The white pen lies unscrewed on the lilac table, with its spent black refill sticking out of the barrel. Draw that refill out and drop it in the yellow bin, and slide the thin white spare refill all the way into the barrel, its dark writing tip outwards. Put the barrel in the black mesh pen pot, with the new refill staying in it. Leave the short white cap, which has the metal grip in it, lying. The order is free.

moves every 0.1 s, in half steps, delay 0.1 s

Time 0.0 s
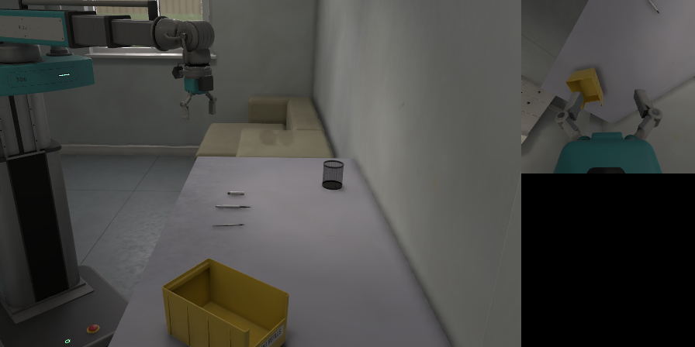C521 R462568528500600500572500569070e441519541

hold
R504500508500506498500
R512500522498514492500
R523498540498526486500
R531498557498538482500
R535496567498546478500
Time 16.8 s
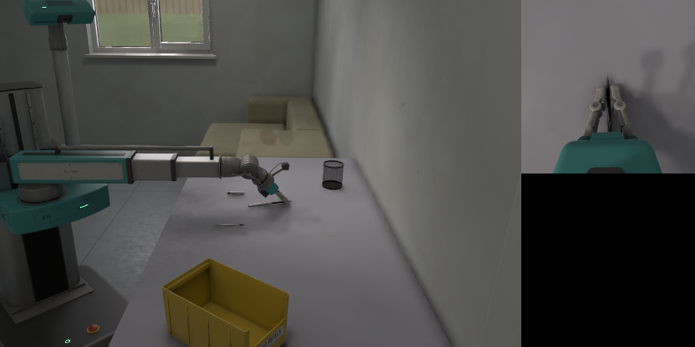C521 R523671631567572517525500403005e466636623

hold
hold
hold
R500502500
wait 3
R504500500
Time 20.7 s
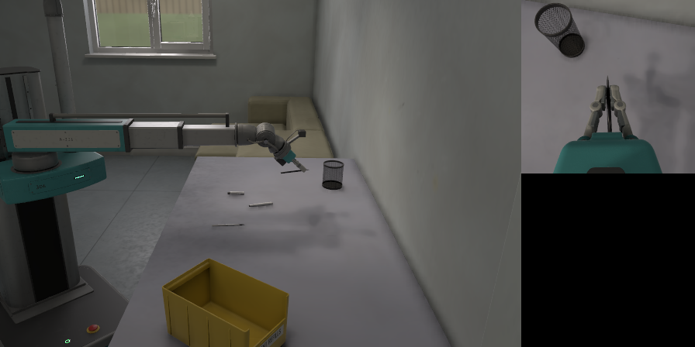C521 R538640635569570518525500403005e480608626

R500482500e502480500
hold
hold
hold
hold
R502500480500502500500
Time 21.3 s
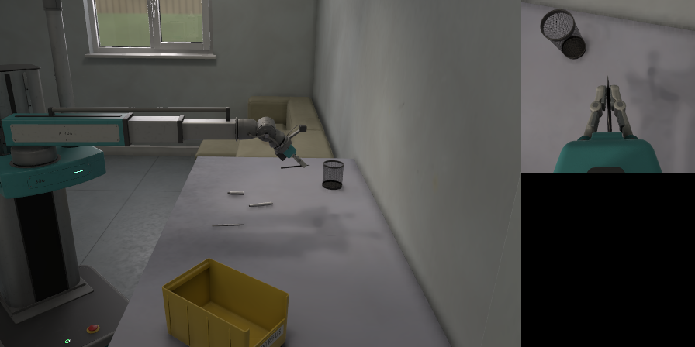C521 R538637635568571518525500403005e480603626

R507498456500504500500
R509498430500508500500
R512500412498512500500
R510500394498514500500
R510500384500514500500
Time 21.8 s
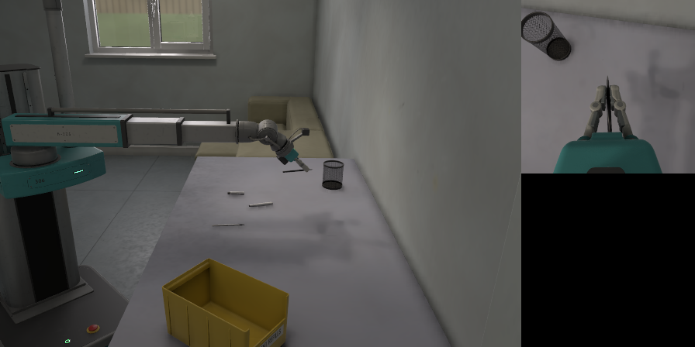C521 R540637621569571514519500402005e482603616

R506498378500516500500
R502500378500516500500
R498500378500516500500
R496500380498514500500
R494500380498514500500
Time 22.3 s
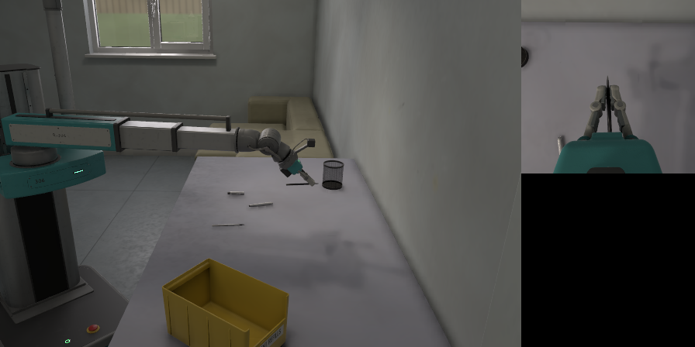C521 R542637589571571504506500400005e483603592

R490498380500516500500
R486498382500516500500
R482498380498516500500
R480500380500516500500
R478500382500514500500
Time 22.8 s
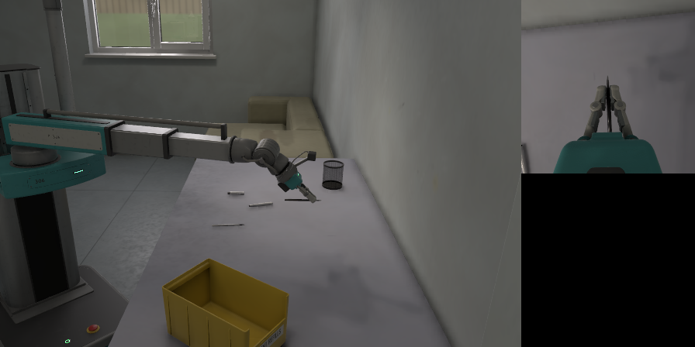C521 R538637557571571494492500400005e481603567

R474500383500514500500
R470500385498516500500
R466500385498516500500
R464500383500514500500
R460500385500514500500
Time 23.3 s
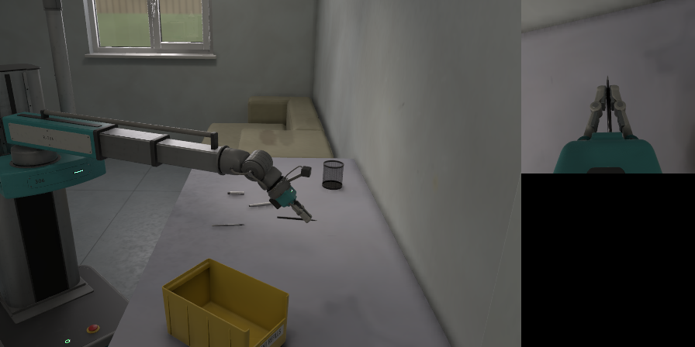C521 R531637525569571484478500402005e475603543

R458500387500516500500
R454498389498516500500
R452498389498514500500
R450500393500514500500
R448500393500514500500
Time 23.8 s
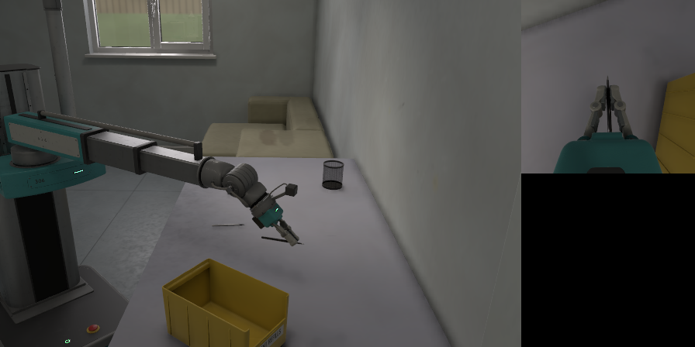C521 R519637494566571475465500406005e466603520

R444500395500514500500
R440500395500514500500
R438500397498516500500
R436500399498516500500
R438500411500512500500
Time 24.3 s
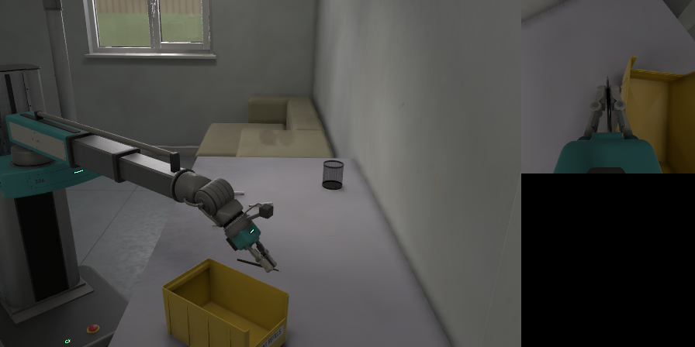C521 R504637465562571467453500412005e455603498

R443500421500510500500
R455500437498510500500
R467500455498508500500
R482498478
hold
